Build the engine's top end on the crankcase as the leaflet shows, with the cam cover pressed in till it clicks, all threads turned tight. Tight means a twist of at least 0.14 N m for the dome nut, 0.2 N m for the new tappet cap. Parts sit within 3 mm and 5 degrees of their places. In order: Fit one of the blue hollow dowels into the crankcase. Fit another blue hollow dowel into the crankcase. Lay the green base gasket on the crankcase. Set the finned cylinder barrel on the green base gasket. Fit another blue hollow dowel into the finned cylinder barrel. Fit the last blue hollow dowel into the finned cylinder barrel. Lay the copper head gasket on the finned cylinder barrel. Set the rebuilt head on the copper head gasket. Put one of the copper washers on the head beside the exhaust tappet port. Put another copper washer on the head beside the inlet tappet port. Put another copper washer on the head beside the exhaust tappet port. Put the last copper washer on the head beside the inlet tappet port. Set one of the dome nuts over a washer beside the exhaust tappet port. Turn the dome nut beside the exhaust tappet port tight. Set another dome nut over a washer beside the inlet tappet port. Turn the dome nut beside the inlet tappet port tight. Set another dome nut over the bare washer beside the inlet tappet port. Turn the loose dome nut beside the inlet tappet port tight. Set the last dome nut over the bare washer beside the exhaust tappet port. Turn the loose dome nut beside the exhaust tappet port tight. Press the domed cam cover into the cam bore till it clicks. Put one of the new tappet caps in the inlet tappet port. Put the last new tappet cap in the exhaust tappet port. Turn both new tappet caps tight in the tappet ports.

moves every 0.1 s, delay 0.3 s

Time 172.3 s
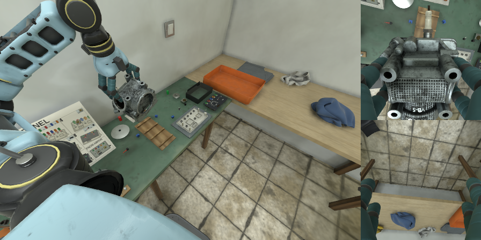C549 R617579265518594529415500553112t519434631i519566631m481566631r481434631e611547175 L451565347503597523552479583081t519548633i519451633m481456631r481542631e389546301 E531549

B427515488
B427515488
B427515487
B428515487
B428515488
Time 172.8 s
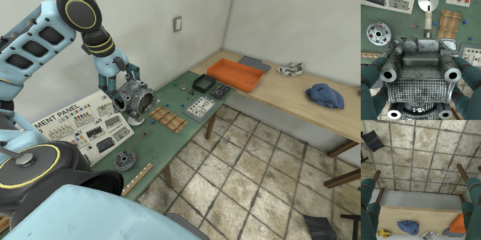C549 R617579266518594529415500553112t519434631i519566631m481566631r481434631e611547175 L451565347503597523552479583081t519548633i519451633m481456631r481542631e390546302 E531549

B429514488
B431514488
B434514488
L501495498500500499500 B436513489
B439512489
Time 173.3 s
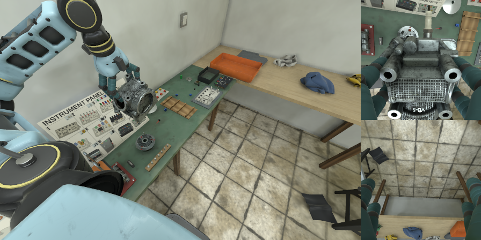C549 R617579266518594529415500553112t519434631i519566631m481566631r481434631e614547179 L451565347503597523552479583081t519548633i519451633m481456631r481542631e392546304 E531549

B442512490
Lt499463495i501560484m501560476r501441475 B446511491
Li501560484m501560476r501441475 B449510492
Li501560484m501560476r501441474 B454509492
Li501560484m501560476r501441474 B458509492
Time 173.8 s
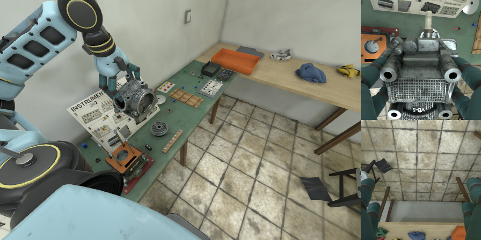C549 R617579266518594529415500553112t519434631i519566631m481566631r481434631e613546178 L451565347503597522552479583081t519548633i519451633m481456631r481542631e392546304 E531549

Li501560484m501560476r501441474 B463508493
Li501560484m501560476r501441474 B468506495
B474505496
B479504496
B484503497
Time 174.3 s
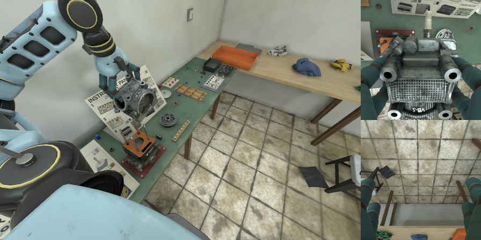C549 R617579266518594529415500553112t519434631i519566631m481566631r481434631e613546177 L451565347503597523552479583081t519548633i519451633m481456631r481542631e391546303 E531549

B490502498
B495501499
hold
hold
hold
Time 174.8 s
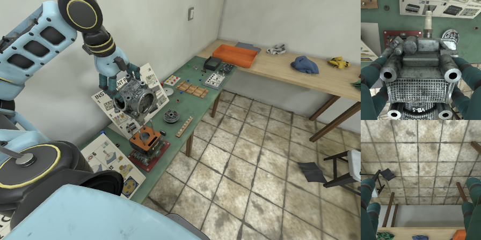C549 R617579266518594529415500553112t519434631i519566631m481566631r481434631e612546176 L451565347503597523552479583081t519548633i519451633m481456631r481542631e390546303 E531549

hold
hold
L500496494499500499500
L500498491498500499500
L499501487496500500500
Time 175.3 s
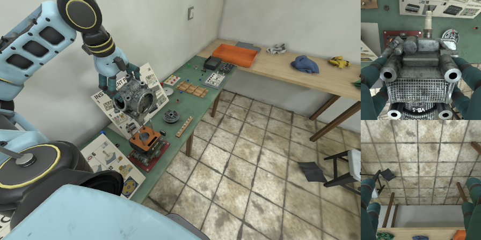C549 R617579265518594529415500553112t519434631i519566631m481566631r481434631e611547175 L451565347503597523552479583081t519548633i519451633m481456631r481542631e389546301 E531549

L498502483494501500500
L498504480493501500500
L497506478492501499500
L497507477491501499500
L497507477491501499500
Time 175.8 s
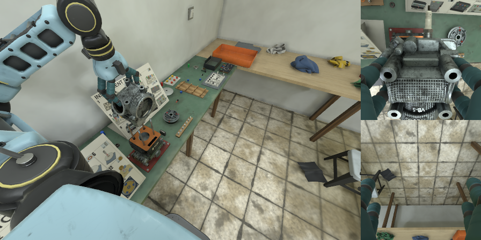C549 R617579266518594529415500553112t519434631i519566631m481566631r481434631e611547175 L451567343503599517552484584081t519548633i519451633m481456631r481542631e389546300 E531549

L497506478491501500500
L497505481492500500500
L498503484494500500500
L498501488495500499500
L499498493497501499500
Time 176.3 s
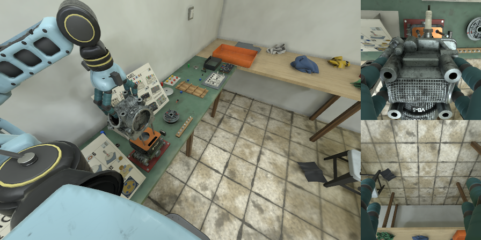C549 R617579266518594529415500553112t519434631i519566631m481566631r481434631e611547175 L449573334503600504553495584081t519548633i519451633m481456631r481542631e386545295 E531549

L500496496
hold
hold
L501494500e501494502
L502494503500499499500
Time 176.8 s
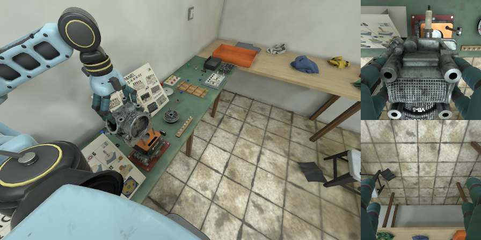C549 R617579266518594529415500553112t519434631i519566631m481566631r481434631e611547175 L449575330503600499554500584081t519548633i519451633m481456631r481542631e386544293 E531549

L504495508
L504497511499499499500
L504498515499499499500
L503499517
L502499517
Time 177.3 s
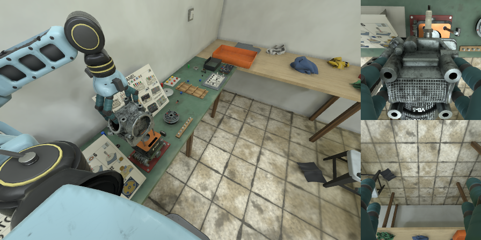C549 R617581266518594529415500553112t519434631i519566631m481566631r481434631e611548175 L450577333503600499553500585081t519548633i519451633m481456631r481542631e386545294 E531549

L501499517
L501499515
L500500514500500499500
L500499510
L499499506
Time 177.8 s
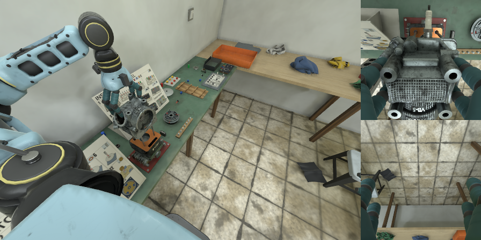C549 R617581266518594529415500553112t519434631i519566631m481566631r481434631e611548175 L450579341503600498553500585081t519548633i519451633m481456631r481542631e389546300 E531549

L499497502
hold
hold
hold
hold
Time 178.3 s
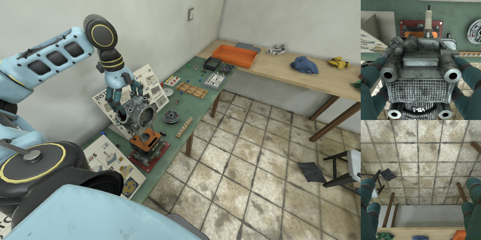C549 R617581265518594529415500553112t519434631i519566631m481566631r481434631e611548175 L450580345503600498553500585081t519548633i519451633m481456631r481542631e390547302 E531549

hold
L501496497
L501499497
L501502497499500498500
L501504497
L501504498
L500504498
L500503498
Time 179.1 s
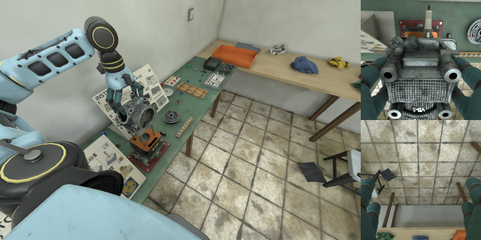C549 R617581266518594529415500553112t519434631i519566631m481566631r481434631e611548175 L450582345504600498553500585081t519548633i519451633m481456631r481542631e390546302 E531549

L501501497
L501498497
hold
hold
hold
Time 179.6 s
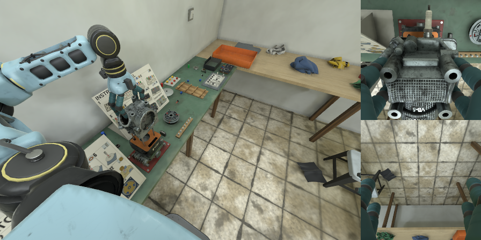C549 R617581266518594529415500553112t519434631i519566631m481566631r481434631e611548175 L450586345504600497553500585081t519548633i519451633m481456631r481542631e389546300 E531549

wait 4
L501498497
L501505497
L501515497
L500524498
L500529498
L500531497i500561483
